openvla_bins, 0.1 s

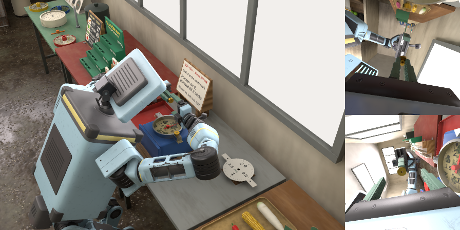R 6 -48 1778, -52 -53 68, 6 76 64, 96. L -17 -78 1815, 49 53 -69, 87 -32 37, 13. Base. Camera 1397, -2 -78 -62

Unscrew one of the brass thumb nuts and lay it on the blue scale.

126 126 131 133 131 124 130 128 128 128 128 128 128 0 128 128 128
